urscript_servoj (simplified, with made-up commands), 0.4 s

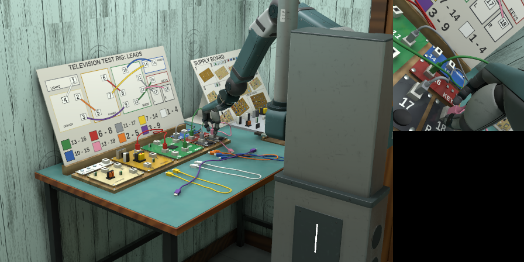R joints -73 62 85 -9 -11, 247 649 52, 14 7 -99, 13 99 9, 9, tips 14 30 125, 15 65 126, 7 43 73. Torso joints 695. Base. Camera -1340 -557 698, 74 60 -31, 63 -78 0
servoj([-1.2778, 1.0805, 1.4784, -0.1616, -0.1979])
rq_move(231)
set_thumb([0.014, 0.030, 0.125])
set_index([0.015, 0.065, 0.126])
set_middle([0.007, 0.043, 0.073])
set_torso([0.695])
set_base([0.000, 0.000, 0.0000])

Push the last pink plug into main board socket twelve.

servoj([-1.3075, 0.9567, 1.5178, -0.0276, -0.1993])
rq_move(232)
set_index([0.015, 0.063, 0.126])
set_middle([0.006, 0.044, 0.075])
